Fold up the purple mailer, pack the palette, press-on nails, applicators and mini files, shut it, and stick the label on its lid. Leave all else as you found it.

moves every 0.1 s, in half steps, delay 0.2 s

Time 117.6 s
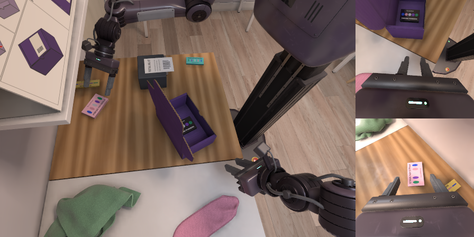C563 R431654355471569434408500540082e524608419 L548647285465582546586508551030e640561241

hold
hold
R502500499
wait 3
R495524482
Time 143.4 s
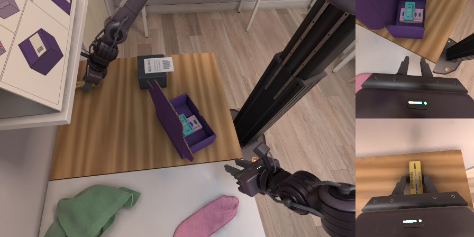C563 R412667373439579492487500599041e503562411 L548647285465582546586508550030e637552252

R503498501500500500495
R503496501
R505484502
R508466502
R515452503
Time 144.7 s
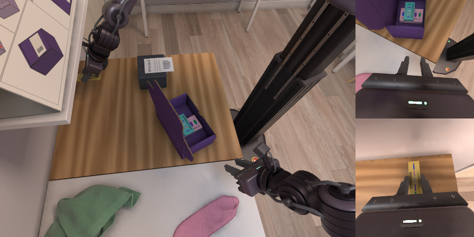C563 R416655373439579492487500599031e503558427 L548647285465582546586508550030e637552252

hold
hold
R501498502
hold
hold
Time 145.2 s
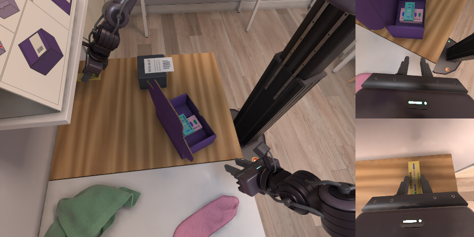C563 R416655373439579492487500599031e503558427 L548647285465582546586508550030e637552252

R543490491501488502500
R584480479499474503500
R600478475498470501500
R598478475498468501500
R597480473500468500500
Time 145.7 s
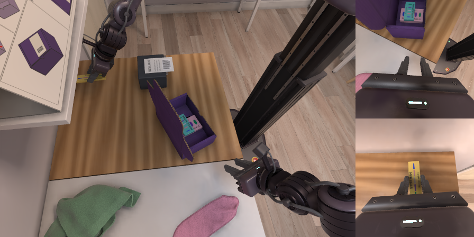C563 R424653371440579486478500597031e505556435 L548647285465582546586508550030e637552252

R595480474500470500500e507474537
R594478472498470501500
R596480476498468501500
R600482483500468500500
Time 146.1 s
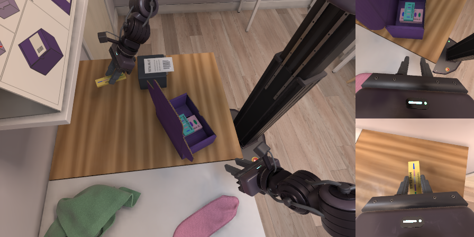C563 R446649365444578472455500589031e508551446 L548647285465582546586508551030e637552252

R599484490498470501500
R599488499498470501500
R598492509498470501500
R597494511498468501500
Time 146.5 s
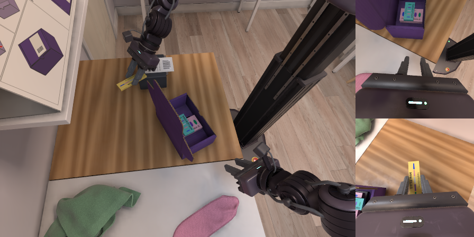C563 R467645361452578459436500576031e511546453 L548647285465582546586508550030e637552252

R596498505500468500500
R587500476500470500500e499502498
R574502444498470501500
R557500419498470501500
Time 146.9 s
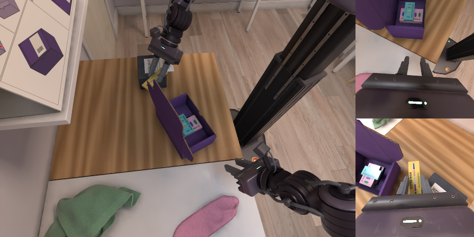C563 R488643362463577449419500559031e514542459 L548647285465582546586508550030e637552252

R546502412500470500500
R542500409500468500500
R540500410500468500500
R540500410500470500500e479534436
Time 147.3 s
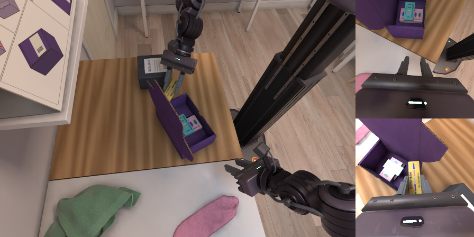C563 R502644347475577441408500539031e512549452 L548647285465582546586508551030e637552252

R538504414498472501500e480532434
R527528445500482500500e493532445
R513550477e505530463
R505550497e510524476
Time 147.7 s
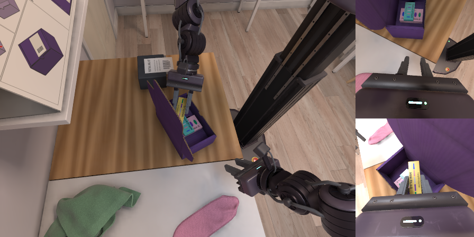C563 R510645326489576436401500516031e509557439 L548647285465582546586508550030e637552252

R504540503e508516482
R502528504
R499518503498500501514
hold
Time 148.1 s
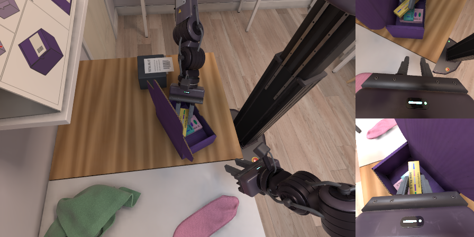C563 R512655323491577437401500514031e510562433 L548647285465582546586508551030e637552252

R501500502
hold
hold
hold
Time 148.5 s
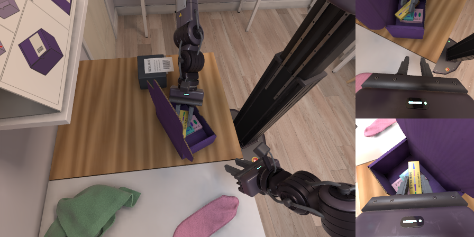C563 R512657323491576436401500514037e511563432 L548647285465582546586508550030e637552252

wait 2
R507456508 L468480499508500502500
R510420519502498499487 L434466495516502505500
R506440536507486501500 L418472483519502506500
R502474551511474503500 L418486469519502506500
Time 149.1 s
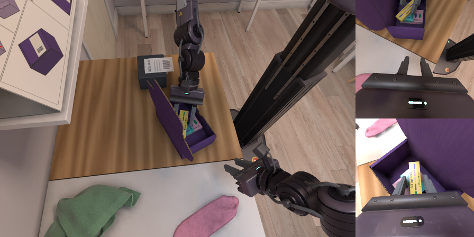C563 R513654324491576436401500514045e510562434 L546646285465580548586508551030e635553252

R499488557513468502500 L417492461517502507500
R502492558514466501500 L419496460516502505525
R505492561514466501500 L417496463516502505500
R507492560514466501500 L419496476516502505500
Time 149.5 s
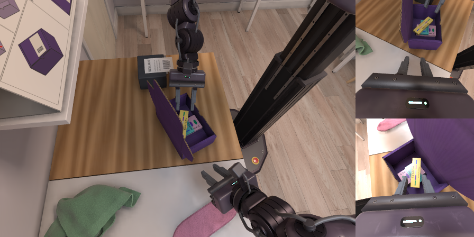C563 R513645333500581441400498497032e506553442 L527642278462571559586504550030e619560252

R515496553513466502500e481472503 L433500515519502506500
R525502541513468502500 L451504549516502505500
R532508512513468502500 L476504540508500502500
R534514486513472502500 L497500515
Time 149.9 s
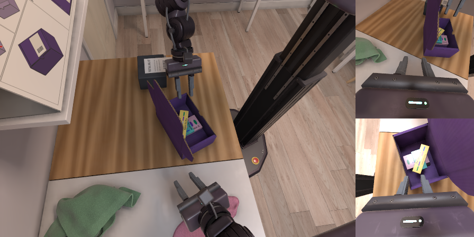C563 R515644345513586451404498471032e503545445 L510642275461560569587501549044e596562253

R525512482508482502500
R514506488505490502500
hold
R501500502500500500500
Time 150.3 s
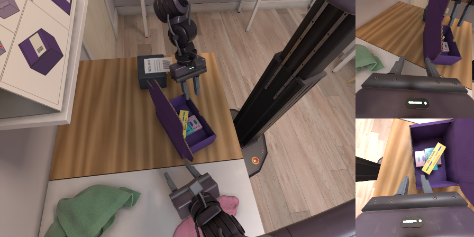C563 R521646345520590462412500453032e500547438 L506642280460557572587500549055e592563256

hold
R501498502
hold
hold
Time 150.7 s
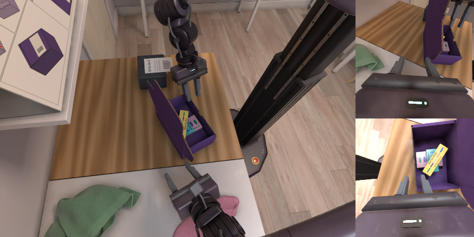C563 R521647345521591463413500451032e500548437 L506643280460557572587500549055e592563256

L503498501
R500498500 L503496501
hold
hold
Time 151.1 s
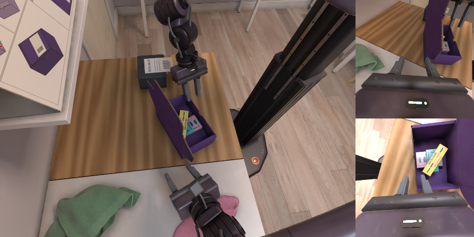C563 R521646345521591463413500451032e500548437 L506643280460557572587500549055e592563256

R503500501
hold
R503514496500502500500
R504536486500504500500
R507546480500504500500
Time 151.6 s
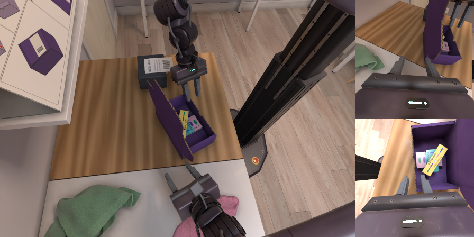C563 R521647344520591463412500452032e500548437 L506642280460557572587500549055e593563256

R508538485
R505522493
R504508498
hold
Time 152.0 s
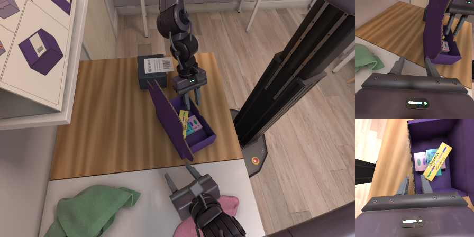C563 R522655341520591463411500453032e501553432 L506642280460557572587500549055e593563256

hold
R501498502500500500468
hold
hold
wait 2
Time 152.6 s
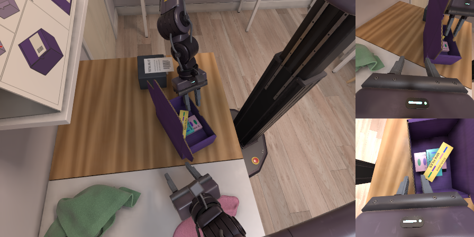C563 R522656341520591463411500454032e501554431 L506642280460557572587500549055e593563256

hold
hold
hold
L507498510500502500500
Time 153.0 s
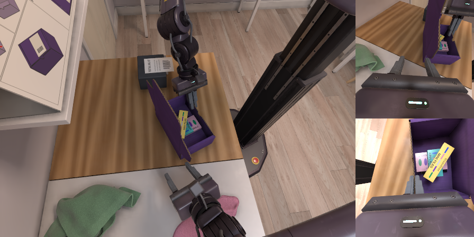C563 R522656341520591463411500453003e501554431 L506642280460557572587500549055e593563256

L517498523500504500500
L523498533500504500500
L524498540
R504500500 L520498541
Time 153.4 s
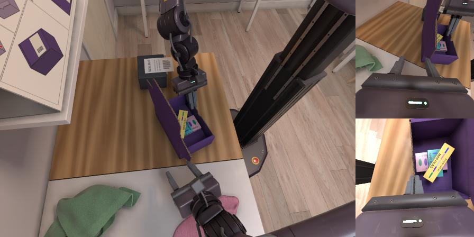C563 R522656341520591463411500454003e501554431 L508642282461557572588500548055e594564256

L513498541
L505496543
L501498547
L493490547501500502500
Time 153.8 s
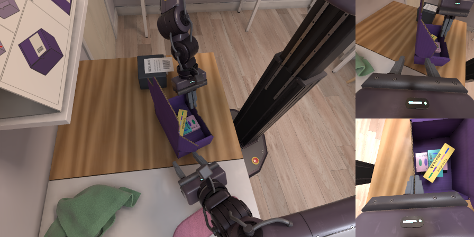C563 R522656341519591462411500455003e501554432 L512643289462558572589500546055e601566257

L489478542
L481464536501500502481
L475458525
L473460517500504500463
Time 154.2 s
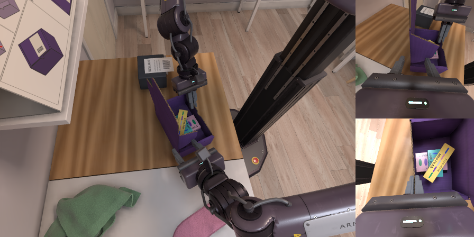C563 R522656341519591463411500454003e501554432 L511640298462557573589500546055e604568259

L477470517500510500500
L488486516500512500460
L498500513500506500473
R504500500498498501519 L502506508500502500490
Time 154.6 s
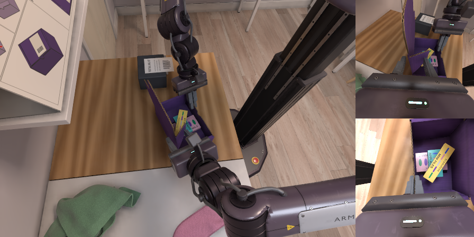C563 R522656341519591463411500455003e501554431 L506633303465557574590500543040e599568259

L506506506500500500486
L505504504
hold
R501494502
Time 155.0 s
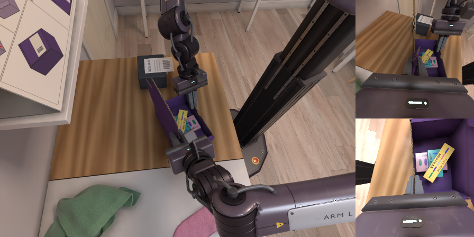C563 R522656341519591462411499454003e501554432 L505633304467557575592500540013e597568260

R498484508
R492466515
R489448522
R473436526497502504500
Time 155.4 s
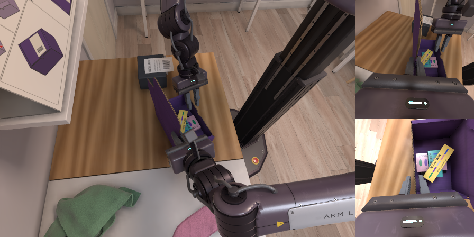C563 R522654341519591462411500454022e501553433 L505633305467557575592500540006e598568260

R450434529492508511500
R435434531489512517478
R432432530486512521500
R426434524486512521500
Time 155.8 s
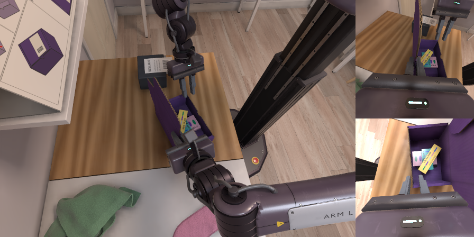C563 R515641347514590459410495456022e501545442 L505633305467557575592500540006e598568260

R424438518488512520500
R419446505488512520500e507462526
R412460488486510521500e499478510
R410476471485510519500
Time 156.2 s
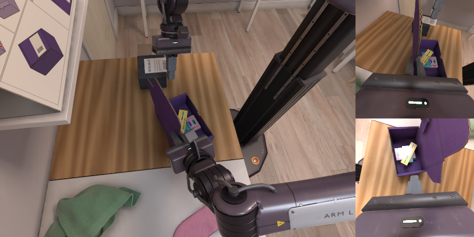C563 R499627352496587450409477466000e504533455 L505633305467557575592500540006e598568260

R412492459485512519500
R430518449486514521500
R457550446488512520500
R494554467491510516500
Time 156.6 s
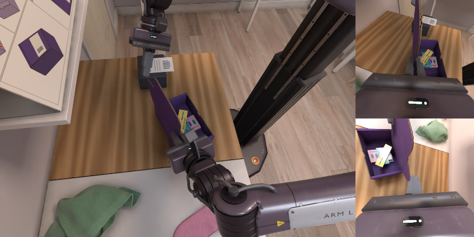C563 R479621347479579442411460477000e503532454 L505633305467557575592500540006e598568260

R530532504
R553512531
R561504537
R564502527 L503500501
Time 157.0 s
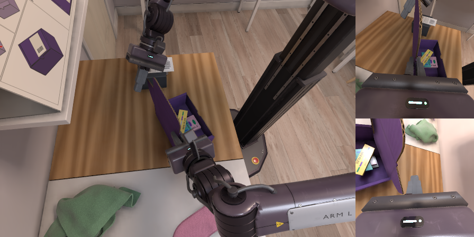C563 R475630340467572439415450486000e503541449 L505633305467557575592500540006e598568260

R570502508e507502505
R569504488
R559502475
R547502465
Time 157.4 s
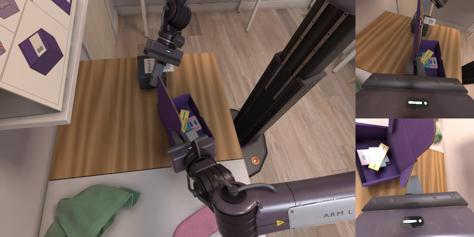C563 R488631346466572439415449487000e507540454 L506633305468557576592500539006e597568260

R539502459
R525500457
R511500458
R504498461
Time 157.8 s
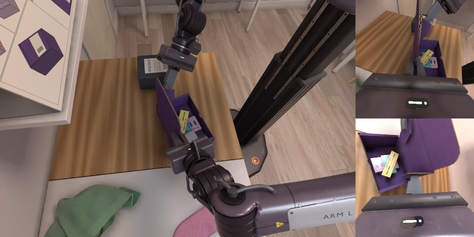C563 R498631339466572440415449487000e507545450 L505633304467557575592500540006e597567259

R498498467
R493498474
R494498480
R491498487
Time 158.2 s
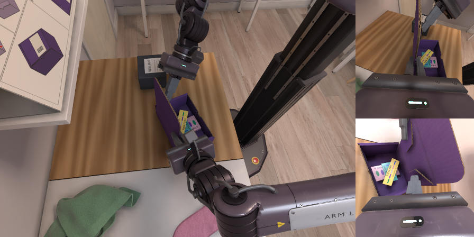C563 R498631332467572440415449486000e506550444 L505633304467557575592500540006e598568260

R491500491
R491498496
R496498497
hold
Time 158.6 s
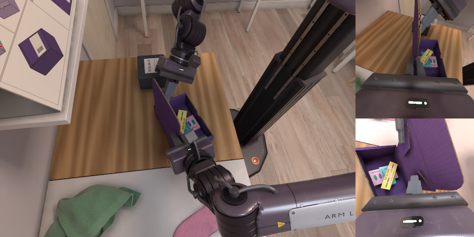C563 R496631329467572440415450486000e505551442 L505633304466557575591500541006e598568260

hold
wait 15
R515470528
R524444557500498500540
R513452566505496497540
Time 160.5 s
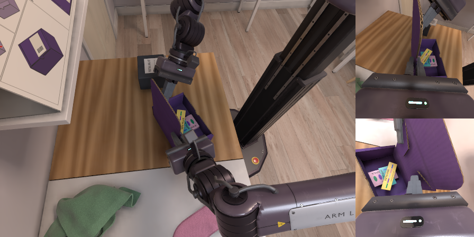C563 R495631328467573440415450486000e505551442 L505633304466557575591500541006e598568260

R494468556510492493540 L505500504498500501500
R481476549511492492540 L510504506491500514500
R476476545513490491540 L517506507485500526500
R468462529517486489540 L524510510480500531500
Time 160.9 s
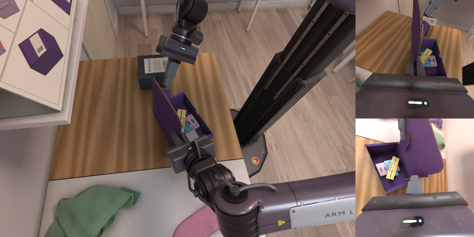C563 R497621341471575441414452482000e506539453 L506633305466557575591501540006e598568260

R454444511520484487531e465462482 L524512510479500532500
R447446490517490489500e460480467 L521514509479500532500
R452458469 L521514509479500532500
R491474446 L521518509479500532500
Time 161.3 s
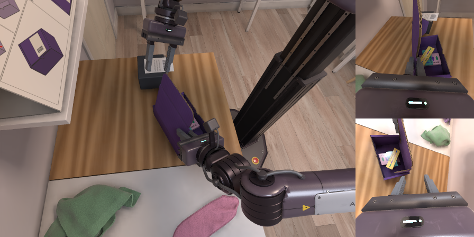C563 R490613347482584448413462468058e503530455 L509634307453557568588526539006e612569260

R534484427 L520518507480500531500
R564496420 L514514504485500519500
R577504424
R586516431e482544421
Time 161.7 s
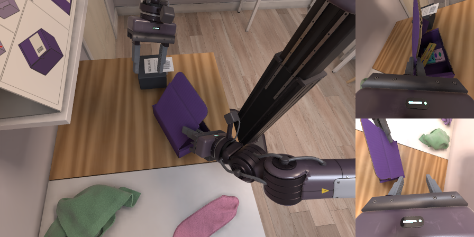C563 R487606337485586451413466466060e496533445 L513636310440552560578553533006e624568262

R587522442e490542423
R575522457
R558522478 L504506498498500501500
R551526502 L507510501492500511500
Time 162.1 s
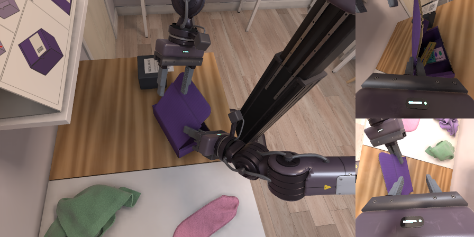C563 R505609321485586451413465466060e492543428 L514637310438552559577555532006e625568263

R550532521 L511514503485498519500
R547542529 L514516504485498522500
R545550528 L511514503485500519500
R535560522e509508509 L508512502488500516500
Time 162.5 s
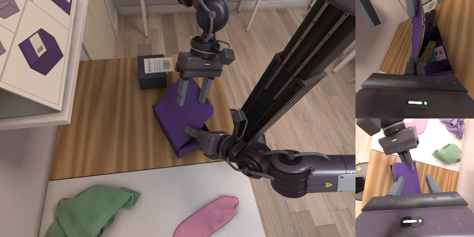C563 R516616320485586451413465466060e495548425 L515638310434549557572563529006e627568264

R523568517 L504508500490498515500
R509564509 L503506501492498511500
R496558502 L500502500495500507500
R486550496 L501502502496500505500
